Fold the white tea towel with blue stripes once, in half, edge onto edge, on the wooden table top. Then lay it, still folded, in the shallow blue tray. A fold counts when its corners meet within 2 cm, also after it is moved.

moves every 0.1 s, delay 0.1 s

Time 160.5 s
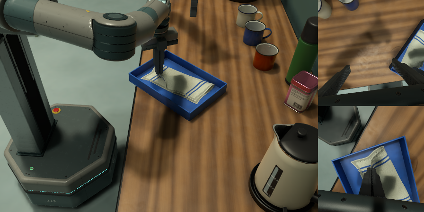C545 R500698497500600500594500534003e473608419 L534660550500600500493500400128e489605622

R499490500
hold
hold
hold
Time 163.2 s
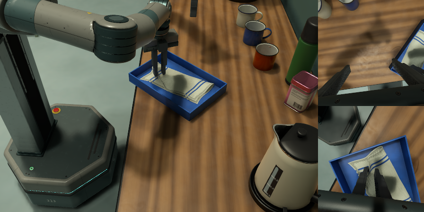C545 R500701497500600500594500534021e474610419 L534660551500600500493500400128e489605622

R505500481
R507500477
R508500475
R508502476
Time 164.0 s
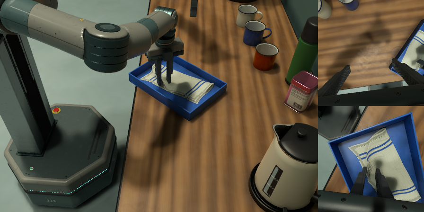C545 R505702485499600500594500534027e469611411 L534660550500600500493500400128e489605622

hold
hold
R499500500500500500488
hold
hold
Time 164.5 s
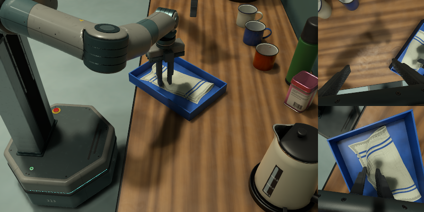C545 R505703484500600500594500534016e469611411 L534660550500600500493500400128e489605622

R500499501
R500499501500500500486
hold
hold
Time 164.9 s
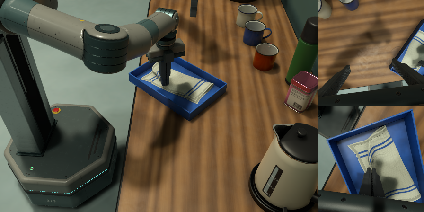C545 R505703484499600500594500534002e469611411 L534660550500600500493500400128e489605622

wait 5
R499494500
R500489501
R501483502
R502479502
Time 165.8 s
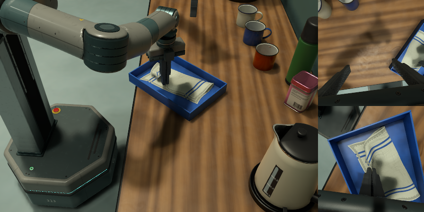C545 R506702484499600500594500534002e469611411 L534660550500600500493500400128e489605622

R504478503
R505478503
R505482503
R504487502
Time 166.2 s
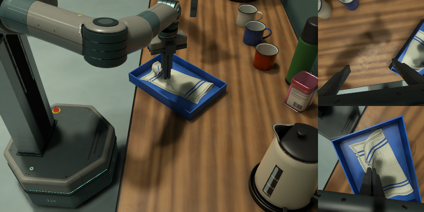C545 R507695485499600500594500534002e469607412 L534660550500600500493500400128e489605622

R502492501
hold
hold
hold
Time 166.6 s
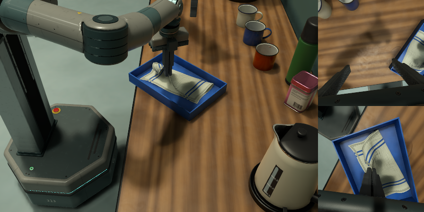C545 R508692486499600500594501534002e469606412 L534660550500600500493500400128e489605622

hold
hold
hold
hold
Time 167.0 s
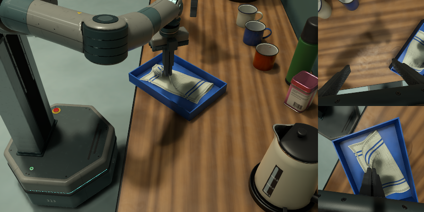C545 R508692486499600500594501534002e469606412 L534660550500600500493500400128e489605622

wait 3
R494503500
R490507499
R486510499
R486512499
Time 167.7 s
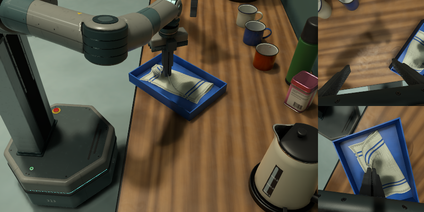C545 R507693485499600500594501534002e469606412 L534660550500600500493500400128e489605622

R490512499
R495511500
R502509500
R507507501
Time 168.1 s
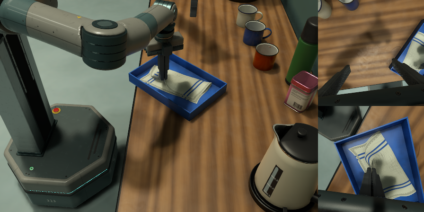C545 R504697485499600500594501534002e468609411 L534660550500600500493500400128e489605622

R511505501
R512504502
R509502502500500499500
hold
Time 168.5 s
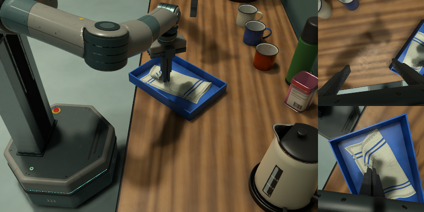C545 R507700485499600500594501534002e469610412 L534660550500600500493500400128e489605622

hold
R499500500
hold
hold
hold
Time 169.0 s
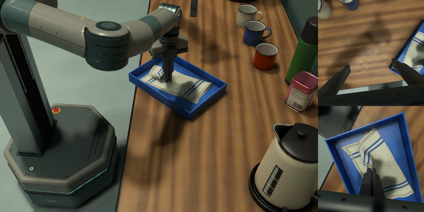C545 R508700486500600500594500534002e470611413 L534660550500600500493500400128e489605622

R501500503
R504501506
R506502510
R507503511
R508502511
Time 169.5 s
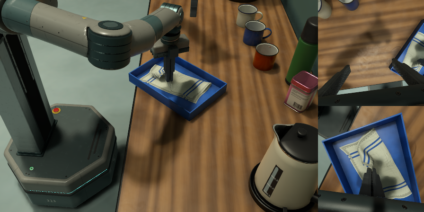C545 R510701487500600500594500534002e471611414 L534660550500600500493500400128e489605622

R508502510
R507501508
R505501506
R503500505
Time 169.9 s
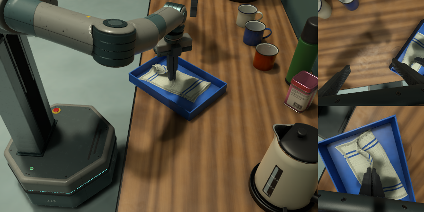C545 R512701490500600500594500534002e473612418 L534660551500600500493500400128e489605622

hold
hold
hold
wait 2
R501500501502500494500
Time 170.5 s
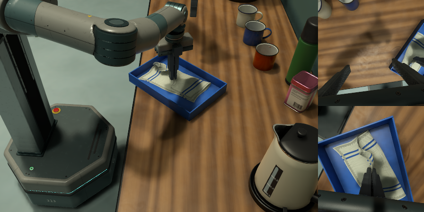C545 R513702491500600500594500534002e473612419 L534660550500600500493500400128e489605622

R503500503504500487500
R504499504506500482500
R504499505507500480500
R505498505507500479500
